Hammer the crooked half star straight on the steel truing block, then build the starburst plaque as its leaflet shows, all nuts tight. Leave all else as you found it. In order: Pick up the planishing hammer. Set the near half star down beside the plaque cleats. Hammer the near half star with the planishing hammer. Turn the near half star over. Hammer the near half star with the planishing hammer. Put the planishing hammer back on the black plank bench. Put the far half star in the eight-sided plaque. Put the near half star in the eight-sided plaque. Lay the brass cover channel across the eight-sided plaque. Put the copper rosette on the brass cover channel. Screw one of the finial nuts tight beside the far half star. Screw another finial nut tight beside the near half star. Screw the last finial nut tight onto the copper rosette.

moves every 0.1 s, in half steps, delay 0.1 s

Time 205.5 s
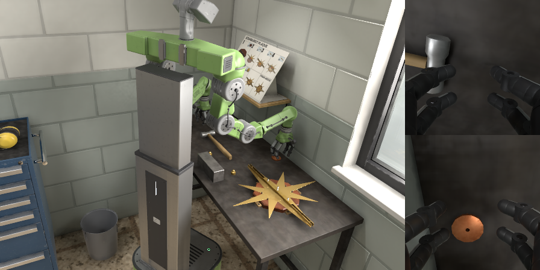C529 R621745654499600500410499455057t519463647i518537647m482537646r482463646e557689612 L507739738500600499433501575038t519527647i518473646m482473646r482527646e466691675

R492528527 L408510600504416500500
R488520527 L407508588503418501500
R487518525 L406502564503416501500
R487516521 L405496543503414501500
R491516510 L406492520503414501500
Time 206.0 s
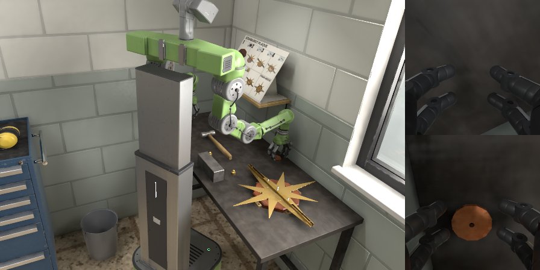C529 R619753662499600500411500455057t519463647i518537647m482537646r482463646e558691615 L485742762500600499400500509038t519527647i518473646m482473646r482527646e462691689

R495512504 L412492507503420501500
R498508501 L444494500501448502500
L480498498500480500500
hold
hold
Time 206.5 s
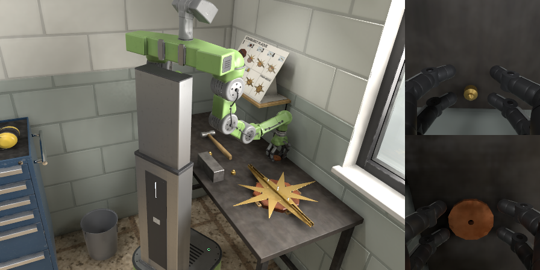C529 R618755663500600500410500455057t519463647i518537646m482537646r482463646e558691616 L468740765500600500411500455038t519527647i518473646m482473646r482527646e457692690

hold
Rr500499501
hold
L501498497
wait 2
Rr500498501
Ri500500501
Rt500506500i500494500m500495500r500505500 L496508506
